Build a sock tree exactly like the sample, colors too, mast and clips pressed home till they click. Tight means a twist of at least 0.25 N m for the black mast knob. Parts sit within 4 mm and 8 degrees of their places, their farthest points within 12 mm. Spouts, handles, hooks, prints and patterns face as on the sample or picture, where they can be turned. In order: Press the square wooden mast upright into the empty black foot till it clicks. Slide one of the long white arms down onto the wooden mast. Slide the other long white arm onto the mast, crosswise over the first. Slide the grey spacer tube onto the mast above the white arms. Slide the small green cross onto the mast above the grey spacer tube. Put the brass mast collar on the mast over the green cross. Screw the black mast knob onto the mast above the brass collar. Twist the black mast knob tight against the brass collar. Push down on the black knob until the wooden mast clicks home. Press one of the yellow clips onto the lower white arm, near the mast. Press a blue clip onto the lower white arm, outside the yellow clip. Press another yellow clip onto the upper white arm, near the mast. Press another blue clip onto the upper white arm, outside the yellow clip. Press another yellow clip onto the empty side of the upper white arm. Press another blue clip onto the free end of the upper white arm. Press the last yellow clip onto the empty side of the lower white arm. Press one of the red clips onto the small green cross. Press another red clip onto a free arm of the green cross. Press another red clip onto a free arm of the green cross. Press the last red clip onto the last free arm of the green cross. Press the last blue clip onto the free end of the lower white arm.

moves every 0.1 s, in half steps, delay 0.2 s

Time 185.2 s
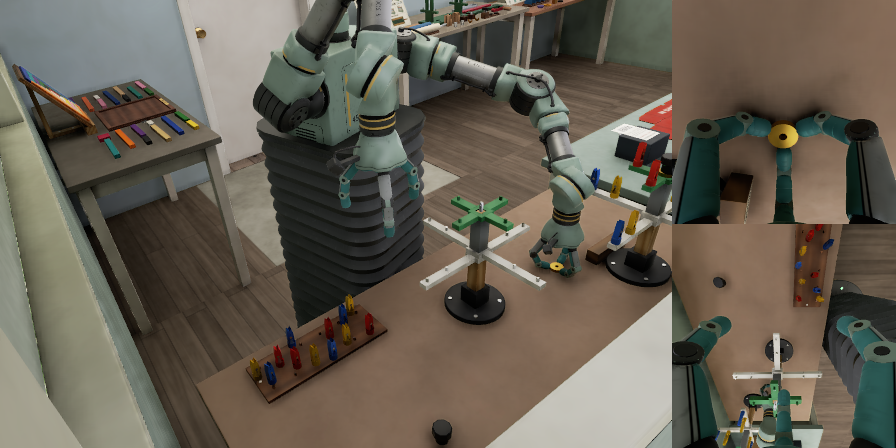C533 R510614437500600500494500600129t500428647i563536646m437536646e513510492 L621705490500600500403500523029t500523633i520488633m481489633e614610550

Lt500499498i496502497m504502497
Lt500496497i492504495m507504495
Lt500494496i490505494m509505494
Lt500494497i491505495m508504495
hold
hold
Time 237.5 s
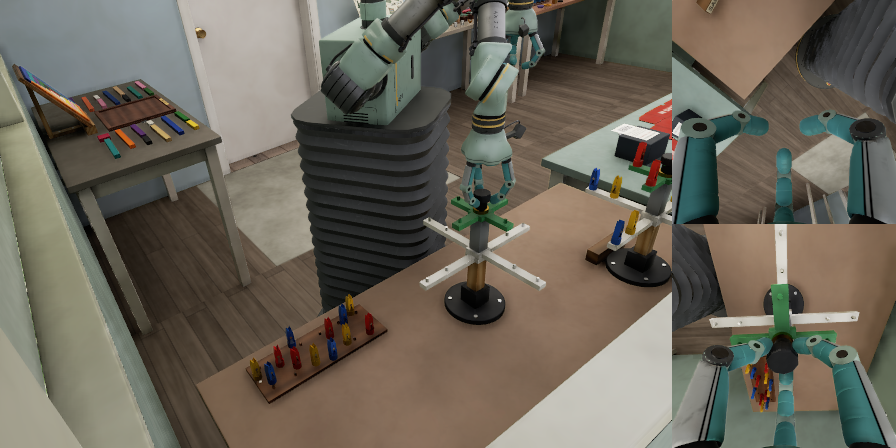C533 R563631464500600500503500400028t500477646i518509646m482514646e565522514 L611602577500600500406500467038t500527632i523487632m477487632e625546645

R494498499500490500500t500507497i491497496m508493496e495498492
R494498499500476500500t500499500i501500500m499500500e500500496
R492498499500458500500t500498500i502501500m499501500
R492498499500426500500t500497500i502502500m498502500
R494498499500396500500t500497500i502502500m497502500
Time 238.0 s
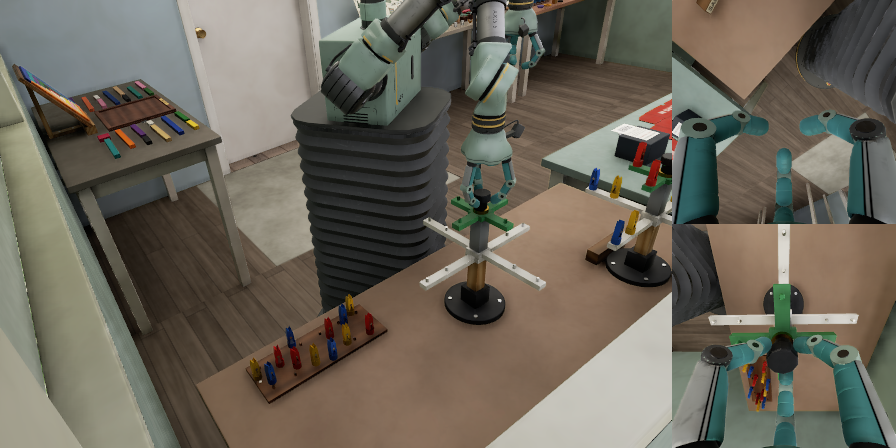C533 R563630464500600500510500400032t500475646i520510646m480515647e564522514 L611602577500600500406500467038t500527632i523487632m477487632e625546645

R496498498500374500500t500491500i509505500m491504500e477482476
R498498500500368500500t500493500i510506500m492502500e490494487
R498498500500366500500i508505500m493501500e502502498
R500498502500366500500i502502500e504504500
R498498500500366500500e506504499
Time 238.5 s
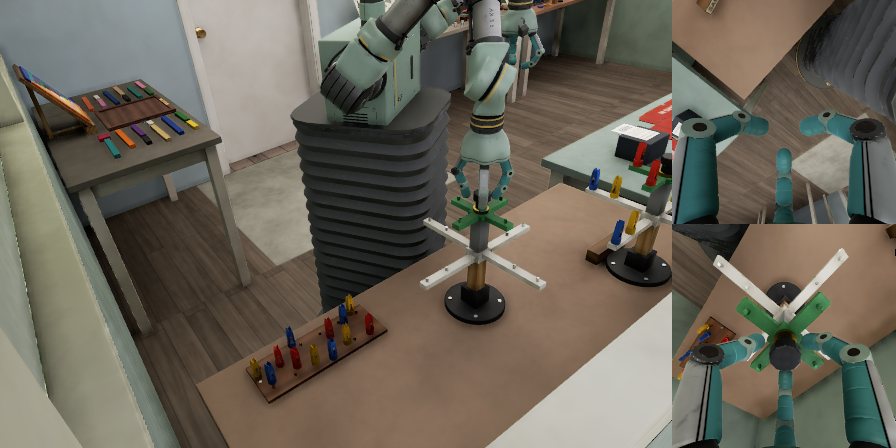C533 R562630464500600500584500446052t500466646i531517647m472518647e559518510 L611602576500600500406500467038t500527632i523487632m477487632e625546645

R498498500500366500500e506504499
R496498500500366500500e506506499
R496500500500366500500e504506500
R496500500500366500500e504506500
R498498500500366500500e504504500
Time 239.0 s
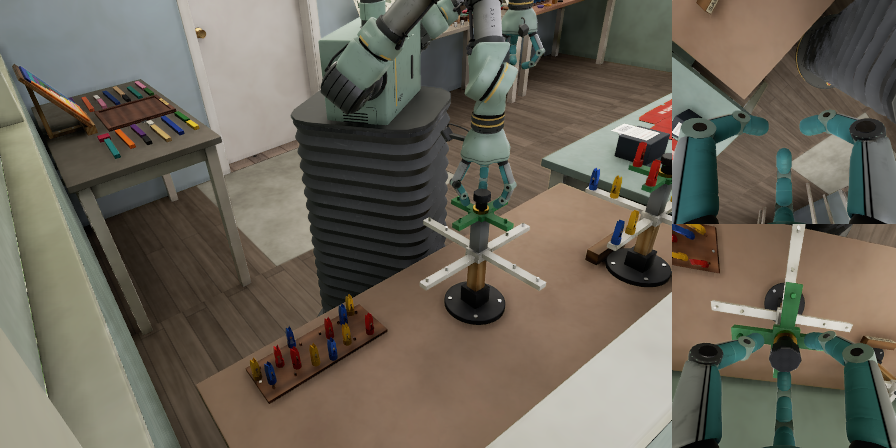C533 R563630464500600500595500532053t500466646i530517647m470518647e559518510 L611602577500600500406500467038t500527632i523487632m477487632e625546645

R498498500500364500500e506504499
R498498500500364500500e506504499
R496498500500366500500e506506499
R496498498500366500500e504504500
R496498498500366500500e504504500
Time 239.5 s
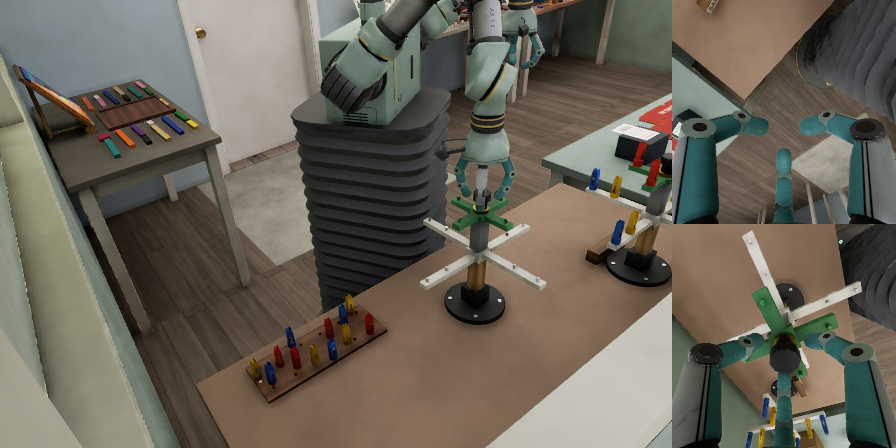C533 R563631464500600500514500599053t500466646i530517647m470518647e559518510 L611602577500600500406500467038t500527632i523487632m477487632e625546645

R498498500500366500500e504504500
R498498500500366500500e504504500
R498498500500366500500e504504500
R498498500500366500500e504504500
R498498500500366500500e504504500
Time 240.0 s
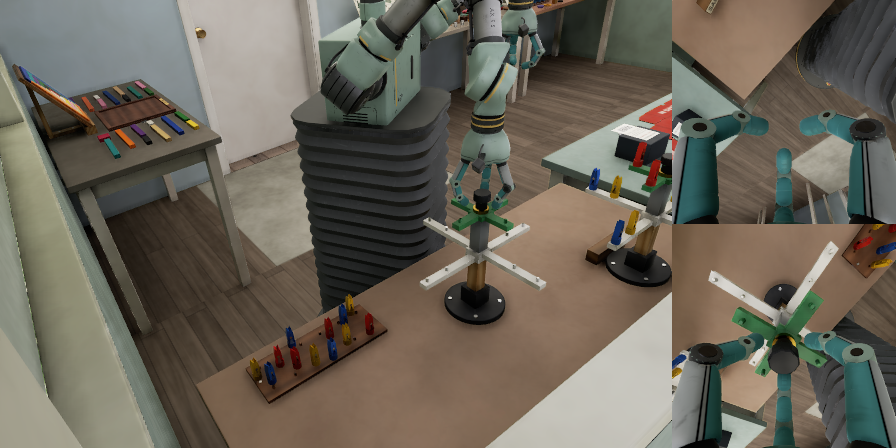C533 R563630464500600500425500566053t500466646i530517647m470518647e559518510 L611602577500600500406500467038t500527632i523487632m477487632e625546645

R496498500500366500500e504504500
R496498500500364500500e506504499
R496498500500364500500e506504499
R498498498500366500500e506506497
R498498498502366500500e504506498
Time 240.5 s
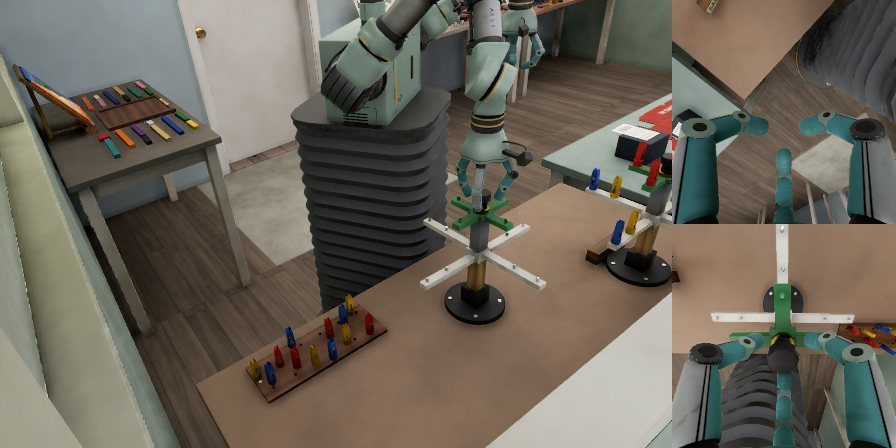C533 R563630464500600499404500472053t500466646i530517647m470518647e559518510 L611602577500600500406500467038t500527632i523487632m477487632e625546645

R498498498502374500500e504506498
R496498500500410500500
R496498500500452500500
hold
hold
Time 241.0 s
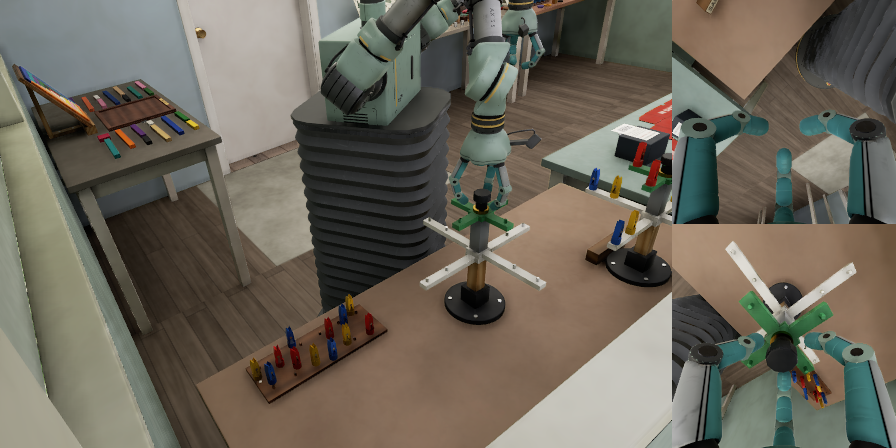C533 R563630464500600500450500414053t500466646i530517647m470518647e559518510 L611602577500600500406500467038t500527632i523487632m477487632e625546645

hold
R500500500500504498500t500504500i496498500m504497500e513510505
R500500502500510498500e515512508
R502500502500524500500t500505500i496498500m505497500
R502498502500540500500t500504500i496497500m505497500
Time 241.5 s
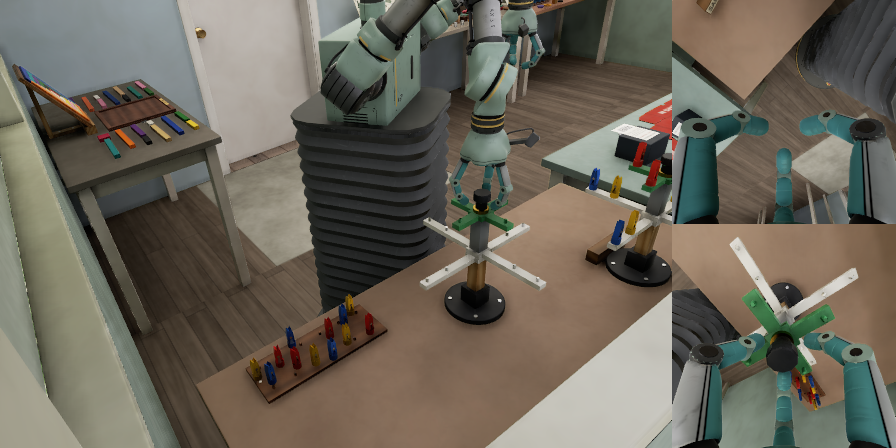C533 R563631464500600500452500412049t500468646i529517647m472516647e559518510 L611602577500600500406500467038t500527632i523487632m477487632e625546645

R500498500500572500500t500504500i496497500m505497500e526522519
R498498500500602500500t500504500i496497500m505497500e522518514
R498500500500622500500t500504500i495498500m502499500e515514506
R498498500500630500500t500504500i495498500m500500499e508508503
R498498500500632498500t500504500i495498500e506506501
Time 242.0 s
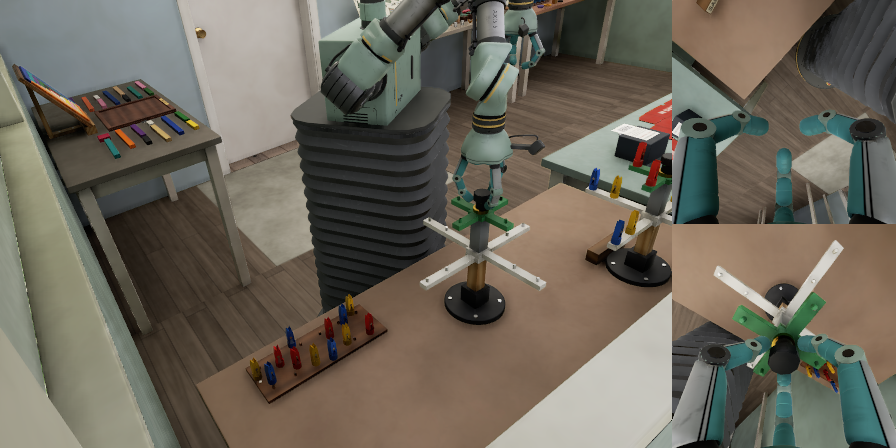C533 R563631464500600500417500444036t500474646i523513647m478513647e563521513 L611602577500600500406500467038t500527632i523487632m477487632e625546645

R498498500500634498500t500504500i499500500e502502498
R496500500500634500500t500503499i494497497m506496498e504504498
R496500502500634500500t500512494i481490490m519489491e504504498
R496498502500634500500t500517491i474487485m524485487e504506500
R498498502500634500500t500516492i474489486m522487488e506506501
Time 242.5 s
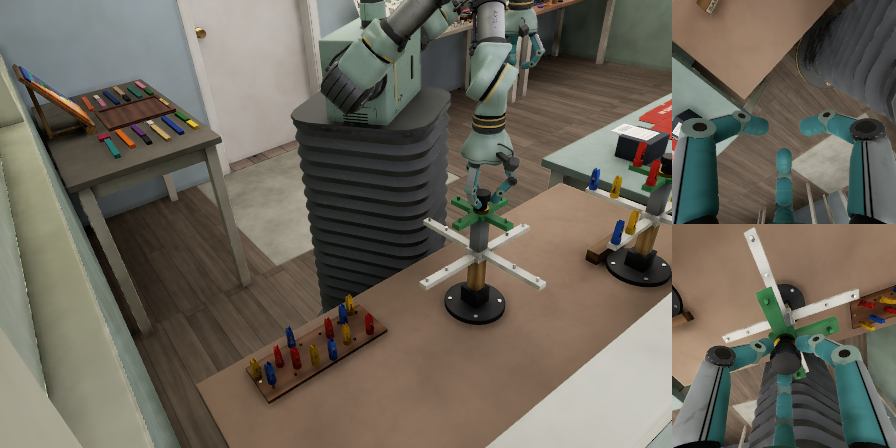C533 R563631464500600500407500537032t500478646i522510647m478514646e564522514 L611602576500600500406500467038t500527632i523487632m477487632e625546645

R498498500500634500500t500518491i471489483m524486486e504506500
R498498502500632500500t500520490i468487481m526484484e506506499
R498498502500632500500t500522488i465486478m529483481e504504500
R500498502500634498500e504504500
R500498502500634498500e502502500
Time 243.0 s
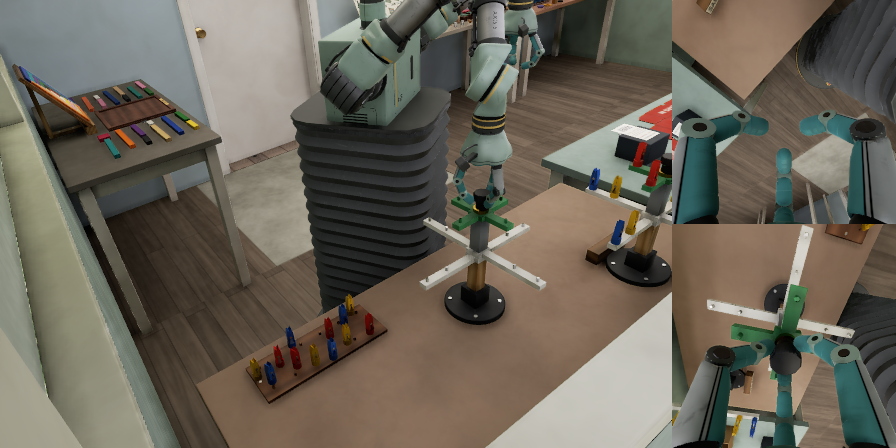C533 R563631464500600500480500598029t500480646i521509646m480513646e564522514 L611602576500600500406500467038t500527632i523487632m477487632e625546645

R502496502500634498500i465487478m529483482e504504500
R502498502500634500500e504504500
R502498502500634500500e504504500
R502498502500634500500e502502498
R504498500500632498500e504504500
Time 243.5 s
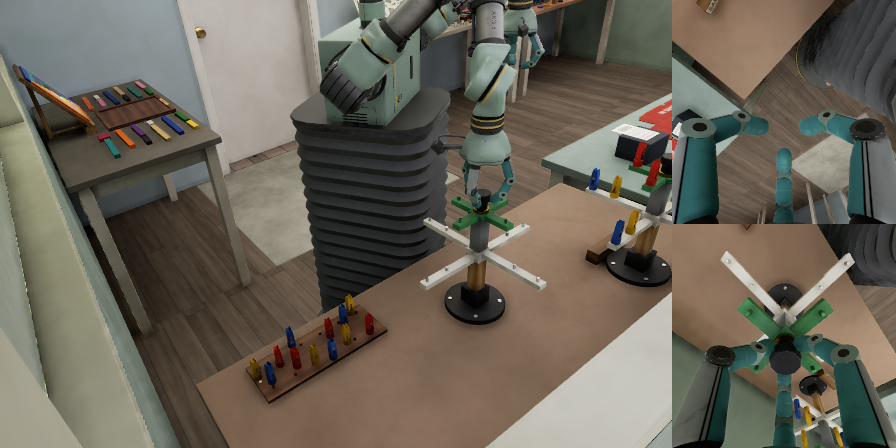C533 R562631464499600500578500563029t500479645i521509646m480512646e564522514 L611602576500600500406500467038t500527632i523487632m477487632e625546645

R504498500500632498500e504504502
R504498498500634498500i465488479m529484482e506506501
R504498498500634500500e504504502
R504498498500634500500e502502498
R504498496500634500500e502502498
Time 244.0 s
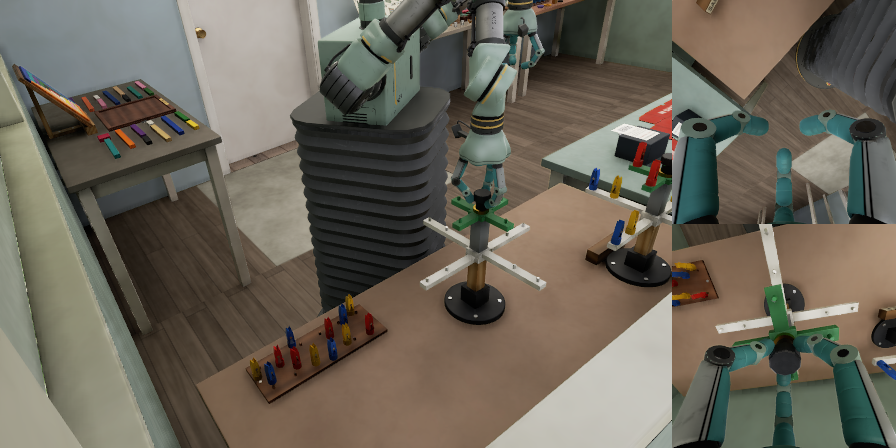C533 R563631465500600500595500470029t500479645i520509646m479512646e564522514 L611602577500600500406500467038t500527632i523487632m477487632e625546645

R502498496498634498500e502502500
R502498496498634498500i466489479m531486482e504502500
R500498496498632498500e504504502
R500498496500632500500e504502498
R499498494500616500500e506506499
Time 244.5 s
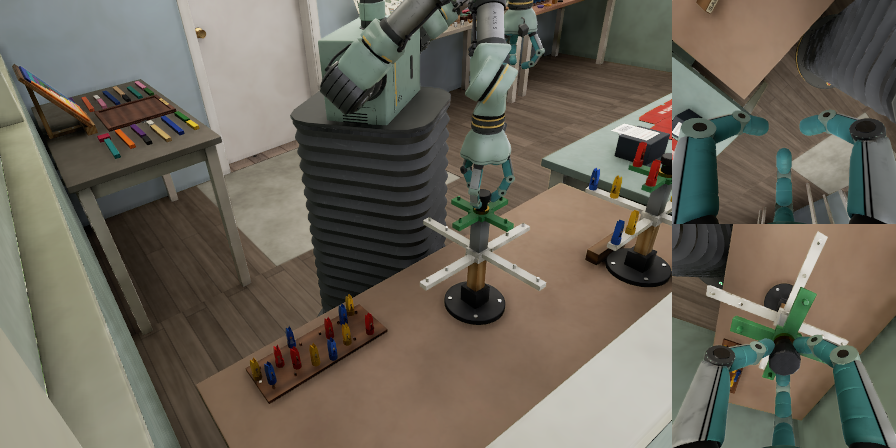C533 R563631465500600500536500407029t500479645i519510646m478511646e564522514 L611602577500600500406500467038t500527632i523487632m477487632e625546645

R499498494500576500500
R498498496
hold
hold
hold
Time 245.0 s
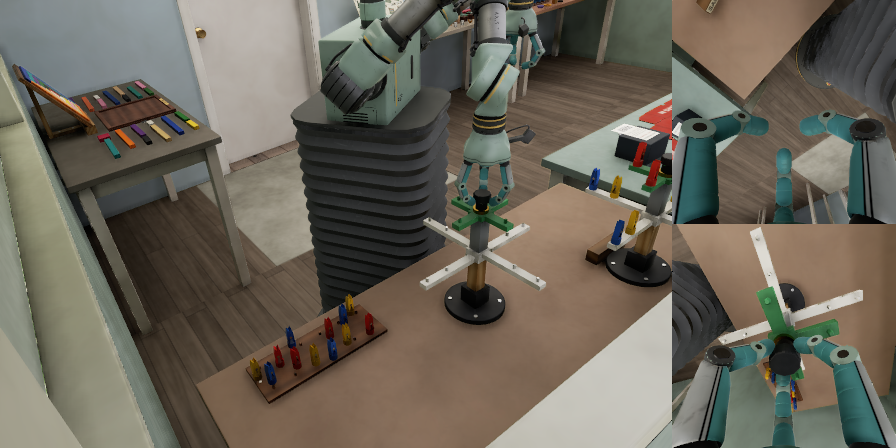C533 R563631465499600500475500403028t500480645i519510646m478512646e565523515 L611602577500600500406500467038t500527632i523487632m477487632e625546645

R498498496500496498500t500511495i481493491m518493492
R498498496500490498500t500501500i499500500m501500500
R498498496500478498500t500499500i501501500m499501500
R498498496500460500500t500498500i502501500m498501500e497500494
R498498496500426500500t500497500i503502500m498502500e502502498
R496498498500394500500t500492500i508505500m495505500
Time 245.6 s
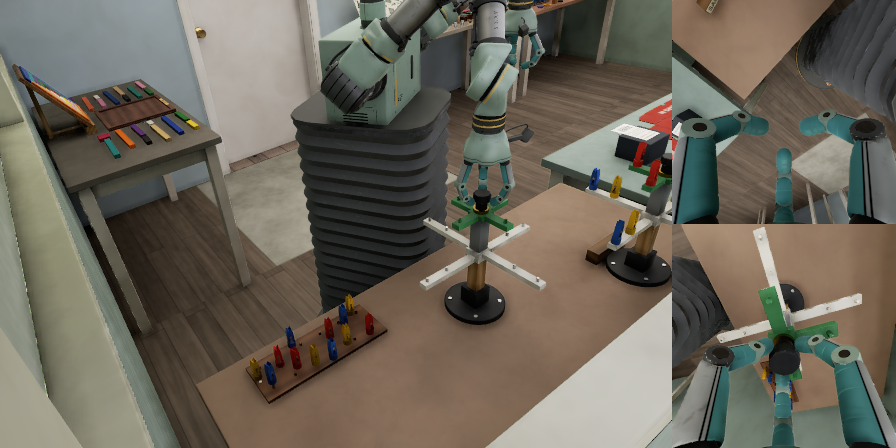C533 R563631464500600500485500401034t500477646i521511646m475512647e564522514 L611602577500600500406500467038t500527632i523487632m477487632e625546645

R496498498500374500500t500489500i508505500m494505500
R496498500500366500500t500490500i506504500m496503500e479482476
R496498498500366500500t500496500e490494487
R496498500500364500500e502504498
R498498500500364500500i501501500e504506500
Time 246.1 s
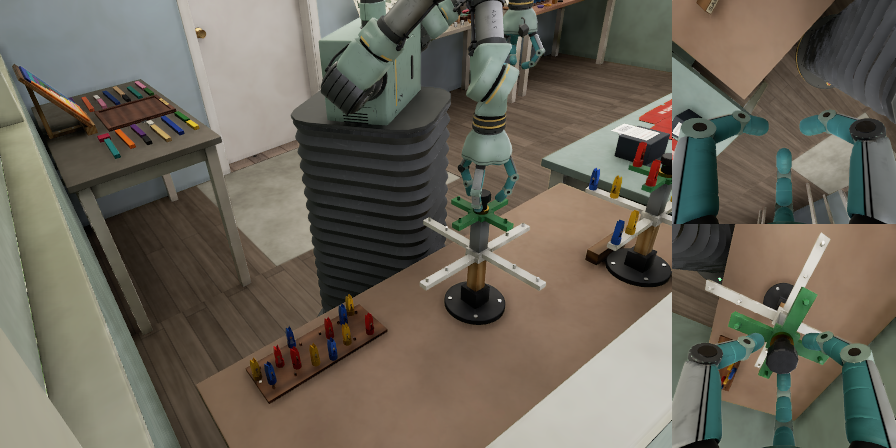C533 R563631464500600500566500425053t500465646i529516647m470517647e560519510 L611602577500600500406500467038t500527632i523487632m477487632e625546645

R498498500500364500500e506506499
R498498500500364500500e506504499
R498498500500364500500e506504499
R498498500500364500500e504504500
R496498500500364500500e504506500
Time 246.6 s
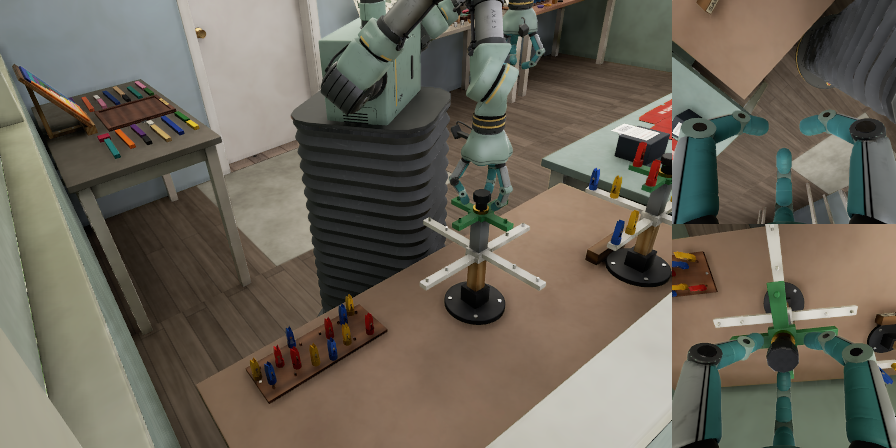C533 R563631464500600500599500516053t500465646i530517647m470517647e560519510 L611602577500600500406500467038t500527632i523487632m477487632e625546645

R496498500500364500500e504506500
R496498500500364500500e506506499
R498498500500364500500e506506499
R498498500500372500500e506506499
R498498500500410500500
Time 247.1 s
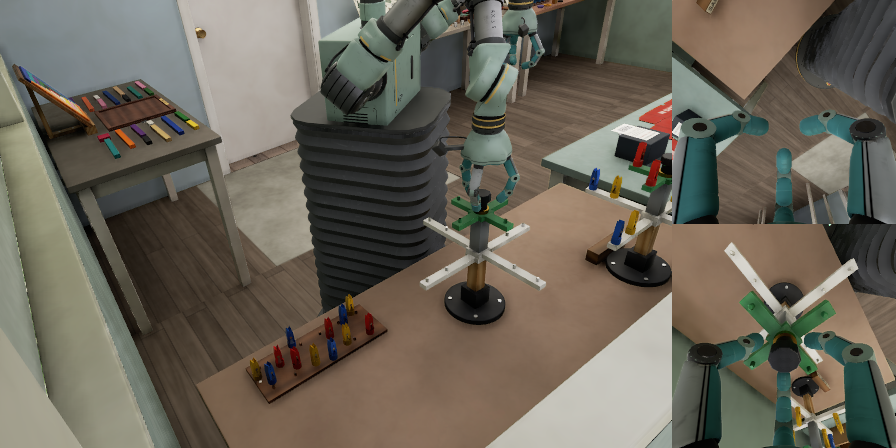C533 R563631464500600500539500592053t500465646i530517647m470517647e560519510 L611602577500600500406500467038t500527632i523487632m477487632e625546645

R498498500500452500500
hold
hold
hold
R496500500500504500500t500503500i496498500m504498500
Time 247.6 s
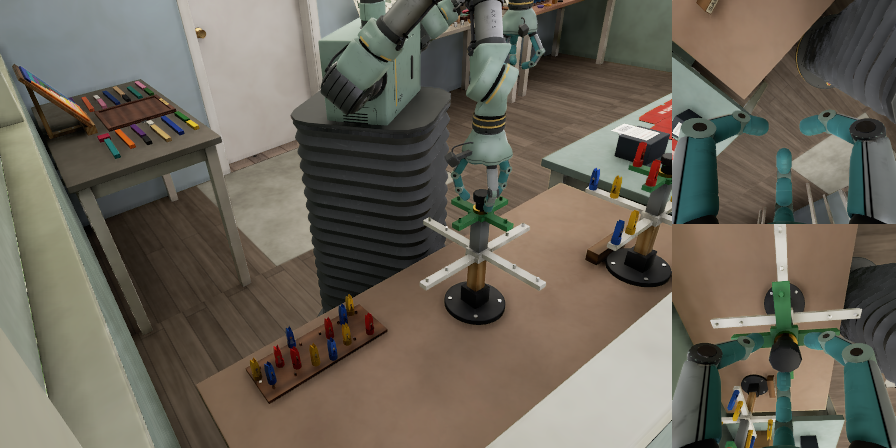C533 R563631464500600500499500600053t500465646i530517647m470517647e560518510 L611602577500600500406500467038t500527632i523487632m477487632e625546645

R496500500500510500500t500504500
R496500502500524500500t500504500i495498500m504498500
R496498502500540500500t500504500i496498500m504498500
R498498502500568500500t500504500i496498500m504498500e527524521
R498498500500596500500t500504500i496497500m504498500e522520516
R498500500500616498500t500504500i496497500m504498500e515514506
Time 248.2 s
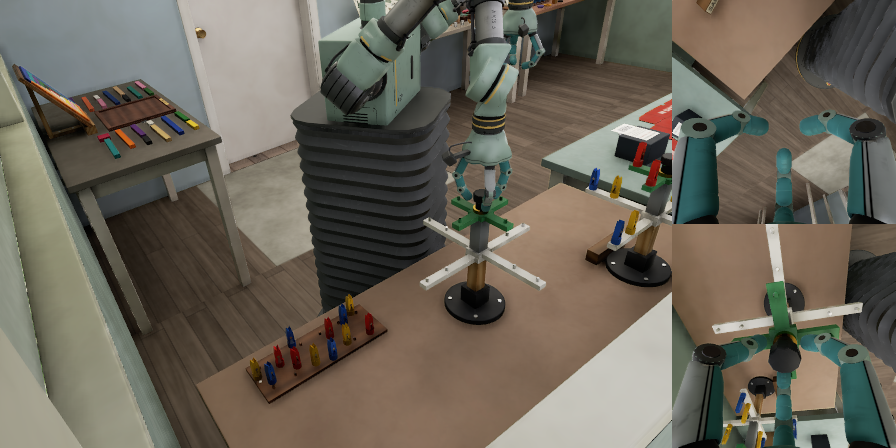C533 R563631464500600500511500599043t500470646i525515647m474515647e561520512 L611602577500600500406500467038t500527632i523487632m477487632e625546645

R496498500500622498500t500504500i496497500m504498500e508508501
R496500500500624500500t500499500i495498500m504498500e506504499
R498498500500624500500i500501500m504498500e504504498
R498500500500624500500t500505499i494497498m505497498e504506498
R498498500500626500500t500516495i482490491m517489491e504506500
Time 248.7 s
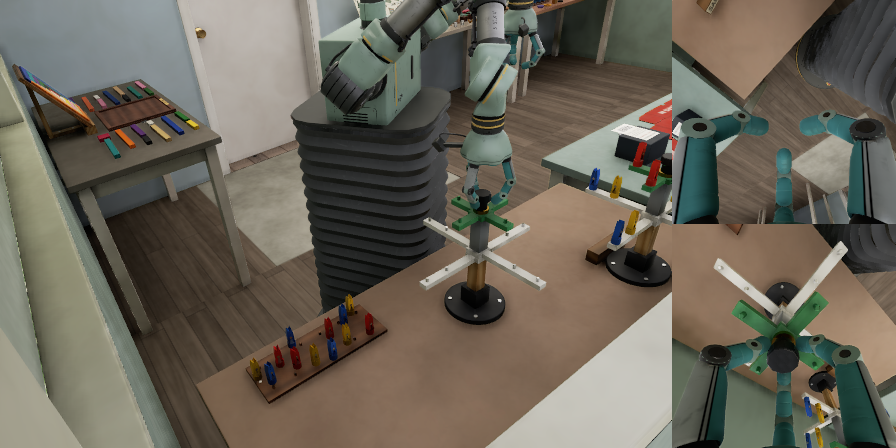C533 R563631465500600500584500554033t500473647i521511647m480512647e564522514 L611602577500600500406500467038t500527632i523487632m477487632e625546645

R496498500500626500500t500524490i472484483m526483483e506506499
R496498500500626500500t500519492i478488487m521485487e504504498
R496498500500624498500e504502498
R496498502500626498500t500520491i477487486m522484486e502504498
R496496502500626498500t500522489i474486483m524482483e504506500
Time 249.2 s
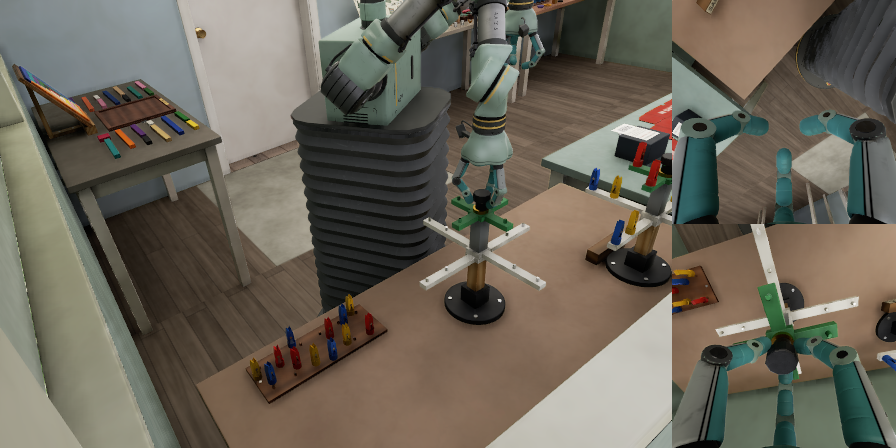C533 R563632464499600500594500465029t500475646i519510646m482513646e564522514 L611602576500600500406500467038t500527632i523487632m477487632e625546645

R496496502500626500500t500524488i471485481m527479480e502504498
R498496502500626500500t500525487i470485479m527478479e502502500
R498496504500620500500i469486479e504504500
R498498502500500500500m524476480e504504500
Ri468490481m523475481e504504500
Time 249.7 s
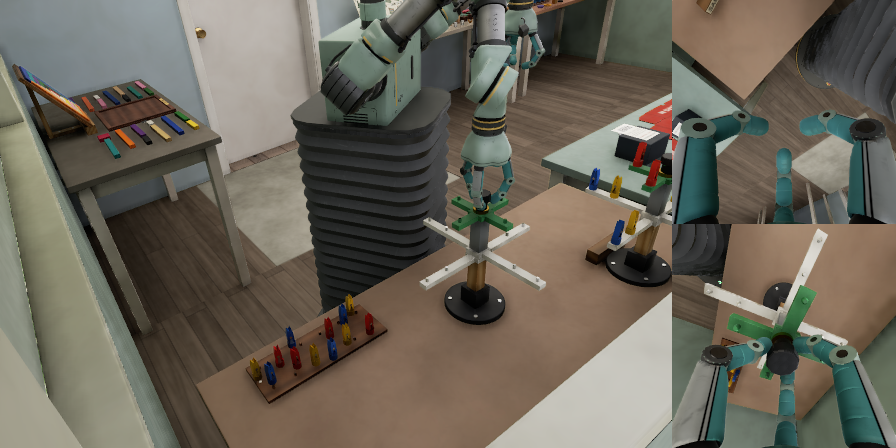C533 R563632464499600500537500407028t500476646i520508646m485515646e564522514 L611602576500600500406500467038t500527632i523487632m477487632e625546645

R498494502i468490480m521474481
Rt500521489i475484481m525481481
Ri479484483m526484481
hold
R496484500498518498500e503500506
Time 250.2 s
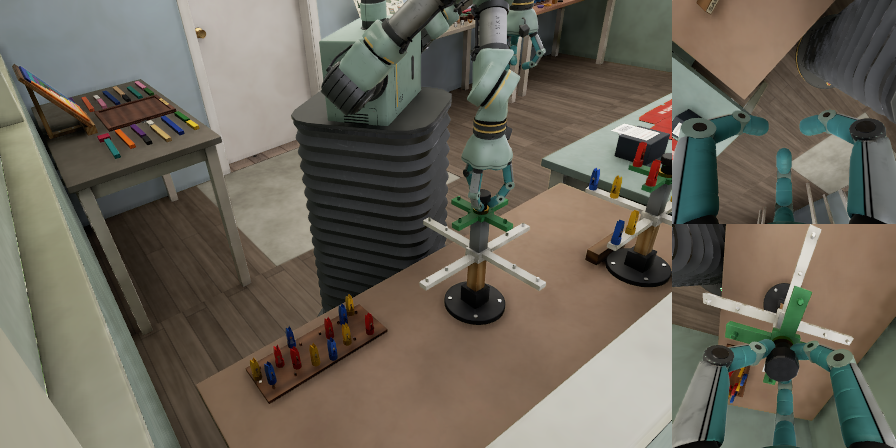C533 R563633464499600500537501407020t500480644i511510644m485511645e564523513 L612602576500600500406500467038t500527632i523487632m477487632e625546645

R496484500498548498500e503502508
R496484500498556498500e501500506
R496486500500540498500e501500506
R498484502e501500506
R498484502i474487482m520481483e503500508
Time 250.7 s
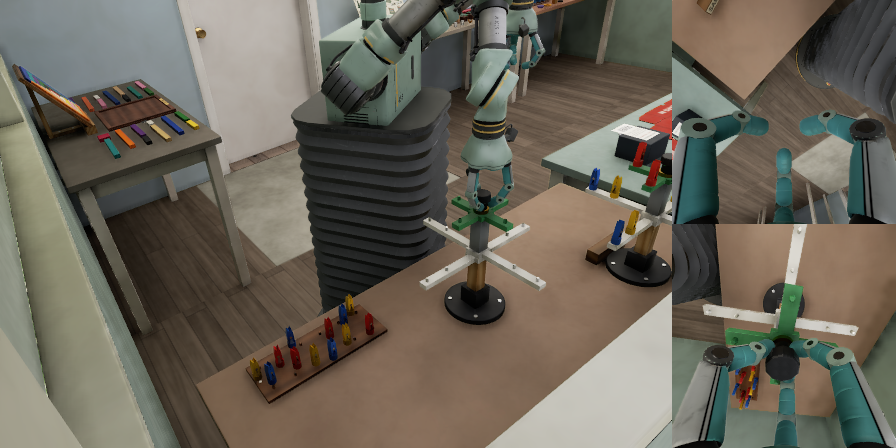C533 R563633464499600500518500402020t500480644i514507644m489513644e565523513 L611602576500600500406500467038t500527632i523487632m477487632e625546645

R498484502498502500500e503500508
Re503500508
hold
hold
R498484502500512500500
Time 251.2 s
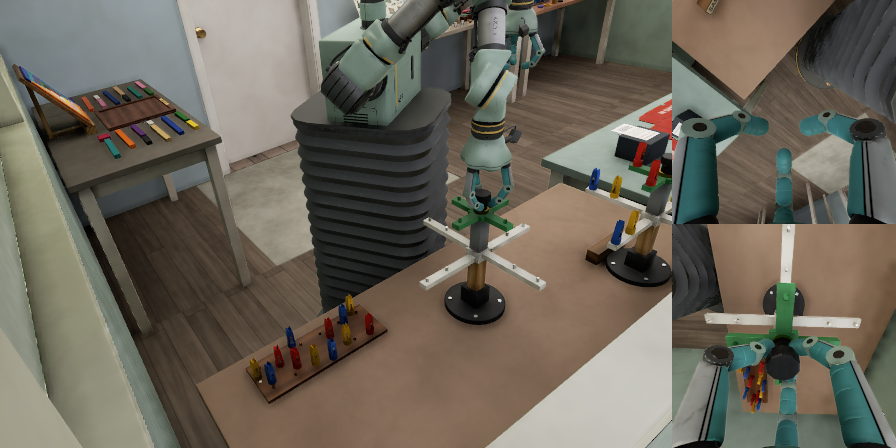C533 R563633464500600500511500401020t500479644i515506644m490514644e564522512 L611602576500600500406500467038t500527632i523487632m477487632e625546645

R498484502500528500500e501502508
R498484502498532500500e499498506
R498484502498524500500e497496506
Re499498508
Ri476490483
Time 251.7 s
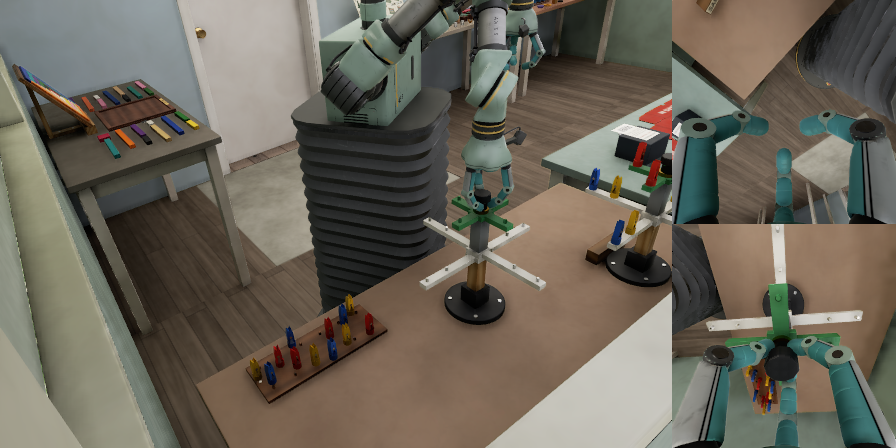C533 R563634464500600500499500400019t500480645i514504644m491514644e564523512 L611602576500600500406500467038t500527632i523487632m477487632e625546645

R496496504
hold
Rt500519490i477491485m520484484
R496496502502498502500t500509496i488496494m509491494
R496496502502494502500t500499500i500500501m500500501e508508503
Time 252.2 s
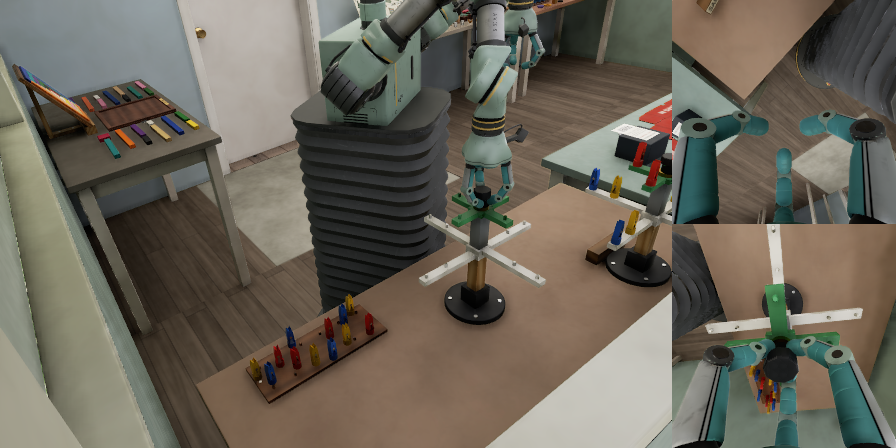C533 R563632464500600499496499400017t500480644i514504643m491513643e564522513 L611602576500600500406500467038t500527632i523487632m477487632e625546645

R496496502502484500500t500498500i501501500m499500500e511510505
R496496500500470500500t500498500i502501500m498501500
R496496500500442500500t500498499i502502499m497501499
R496496500500408500500t500491500i510507500m488504500
R498496500502382500500t500487501i514511501m484505501e479482478
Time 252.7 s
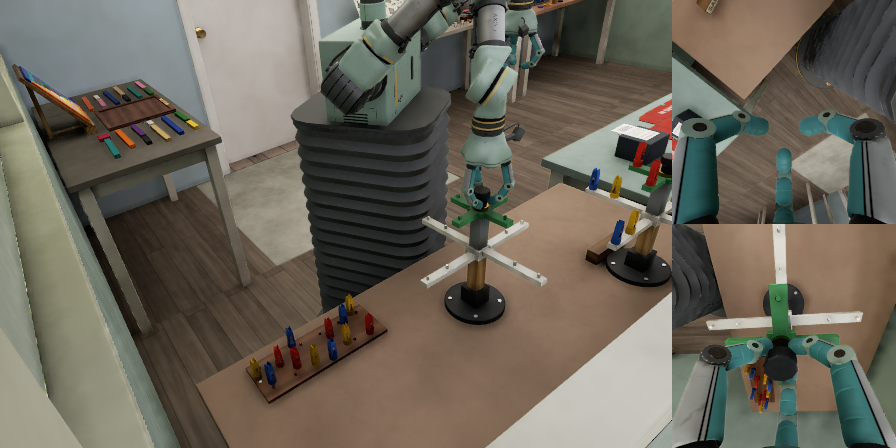C533 R563632464500600499507499400025t500476645i517505644m488515645e564523514 L611602577500600500406500467038t500527632i523487632m477487632e625546645

R498496500502368500500t500486501i514512502m483504501e490492487
R498498500500364502500t500495501i507506502m491500501e504504498
R498498500500364502500t500502501i501502501m497498501e506504499
R498498500500364500500e506504499
R498498500500364500500e506504499
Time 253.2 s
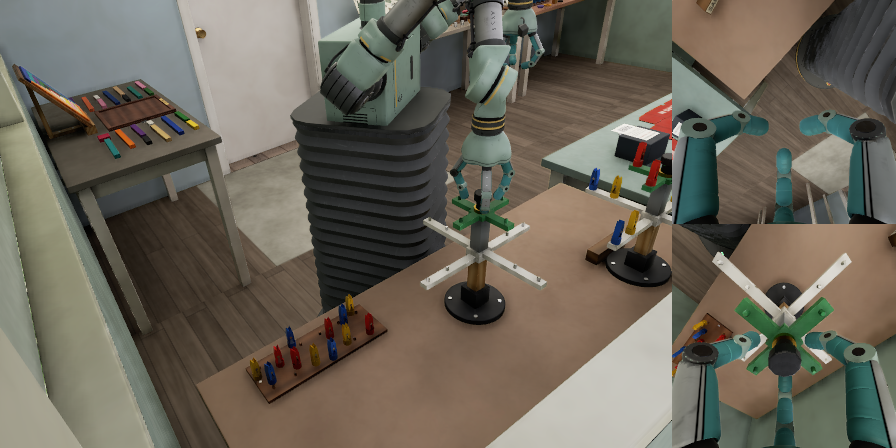C533 R563632464499600499582500443057t500462646i531518646m469519646e561519511 L611602577500600500406500467038t500527632i523487632m477487632e625546645

R496498500500364500500e506506499
R496498500500364500500e504506500
R496498500500364502500e504506500
R498498500500364502500e504506500
R498498500500364502500e506506499
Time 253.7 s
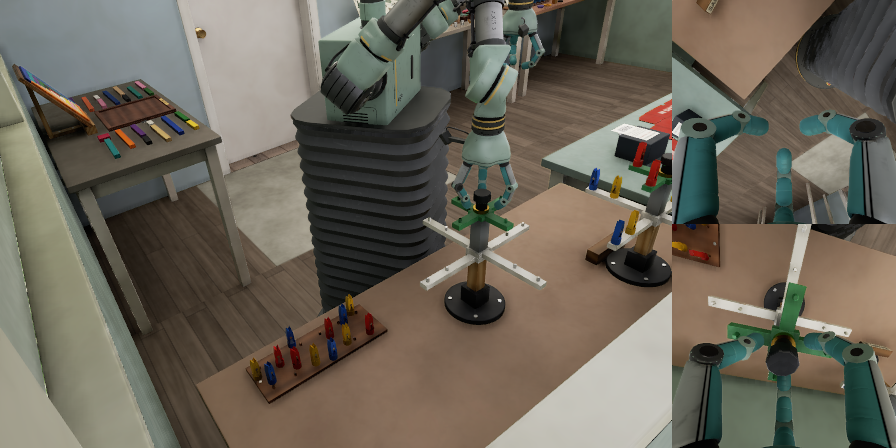C533 R563632464500600499592500539053t500466647i530517646m470517647e561519511 L611602577500600500406500467038t500527632i523487632m477487632e625546645

R498498500502364500500e506506499
R496498500502364500500e506506497
R496498498502366500500e504504498
R496498500500392500500e504504500
R498498500500436500500
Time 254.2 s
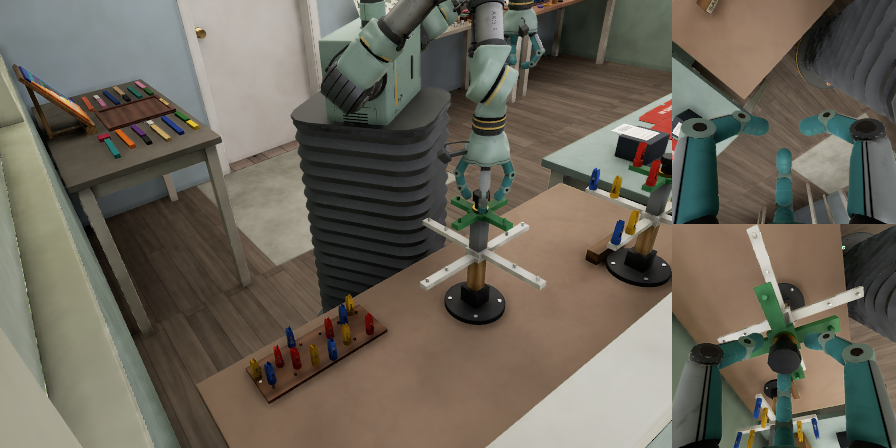C533 R563632464499600500506500600053t500466647i530517646m470517647e561519511 L611602577500600500406500467038t500527632i523487632m477487632e625546645

R498498500
hold
hold
hold
hold
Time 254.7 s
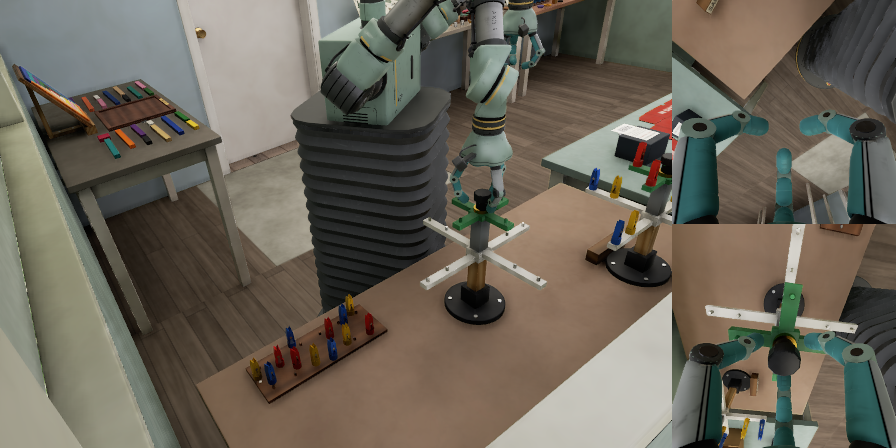C533 R563632464499600500478500598053t500466647i530517646m470517647e561519511 L611602577500600500406500467038t500527632i523487632m477487632e625546645

hold
R496500500500504500500t500506500i496498500m504498500
R498500498500510500500
R498500498500522500500t500506500i496498500m504497500
R498500498500538500500t500506500i496498500m504497500
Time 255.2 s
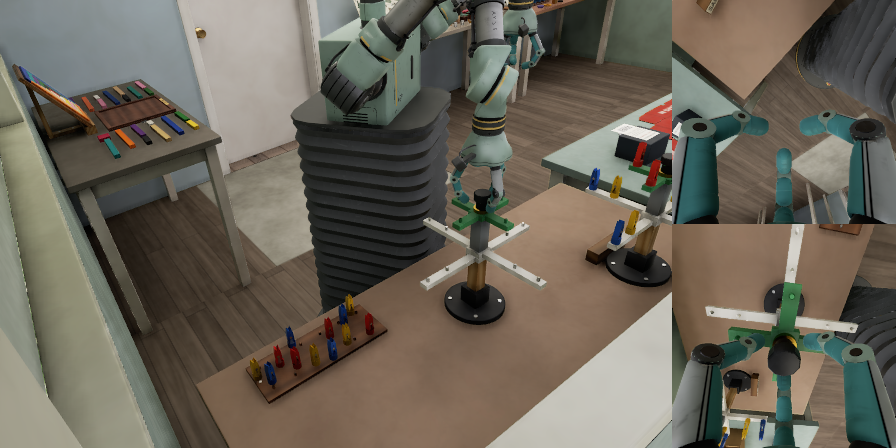C533 R563632464499600500481500598046t500470647i527516646m473516647e561520511 L611602577500600500406500467038t500527632i523487632m477487632e625546645

R498500498500570498500t500506500i496498500m504497500e528524519
R498498500498602498500t500506500i496498500m504498500e520520514
R496498500498622498500t500506500i496498500m504498500e513512509
R496498500500630500500t500506500i496498500m504498500e506508503
R496498498500632500500t500506500i496498500m504498500e506506499
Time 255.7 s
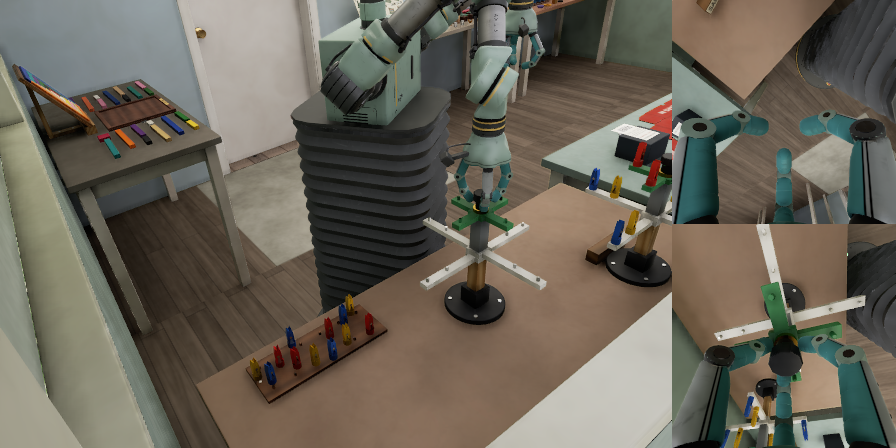C533 R563632464500600499525501597033t500478647i523513646m477513647e564523513 L611602577500600500406500467038t500527632i523487632m477487632e625546645

R498498498500632500500t500504498i495497498m505497498e504506498
R498498500500632500500t500513493i483490491m517490491e504504500
R498498500500632498500t500520488i472485482m527484482e502502498
R498496500500632498500t500522487i469486480m529482479e502502500
R498490500498632498500i471491483m525483482e500500502
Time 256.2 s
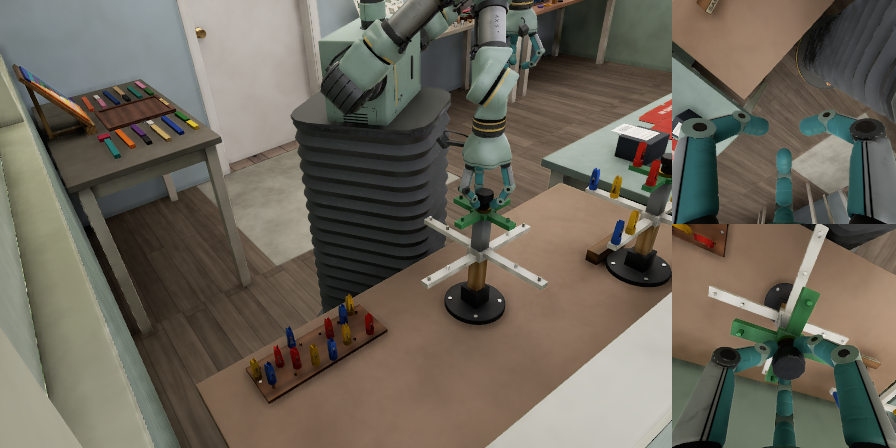C533 R563633464499600500594501533022t500485645i520508645m483512646e565523514 L611602576500600500406500467038t500527632i523487632m477487632e625546645

R498488502498634498500t500517489i470496483m521481483e503502506
R498496504500470500500t500516490i468500483m518481485e504504500
Rt500515490i472496484m520484484
hold
Ri475494485m524487484
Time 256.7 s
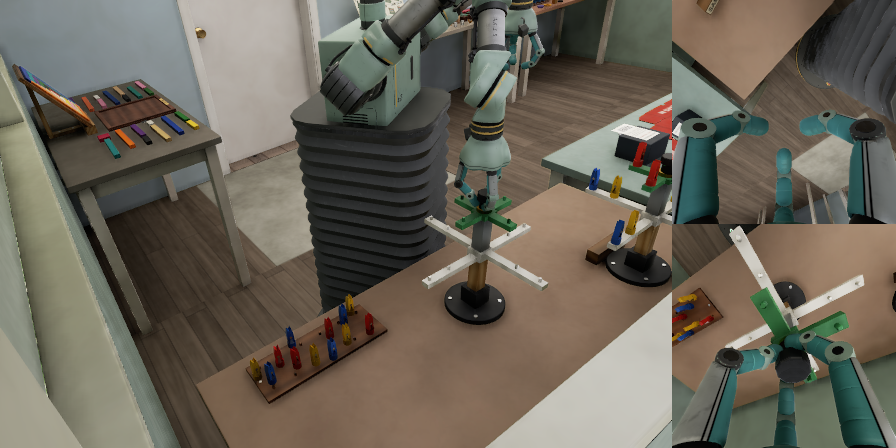C533 R563634464499600499597500477013t500490643i518500643m487508643e565524513 L611602576500600500406500467038t500527632i523487632m477487632e625546645

Rt500517490i480496490m529489482
R500492500500508500500
R500492502500538500500i482496490m530491481e507506505
R502492502500556500500i480495488e504504502
R504492504502546500500t499514491
